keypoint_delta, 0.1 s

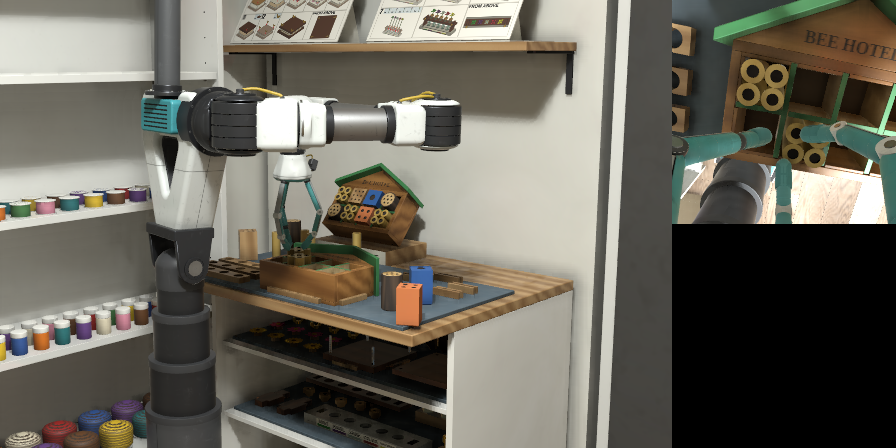R -97 415 2075, 0 100 0, 47 0 -88, 28, tips 0 -19 199, 20 12 200, -17 9 200. Base. Camera 1370, 0 18 98, 100 0 0

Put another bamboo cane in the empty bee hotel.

R508496566493500502505500498t500498500i500499499m498502500 B500500500
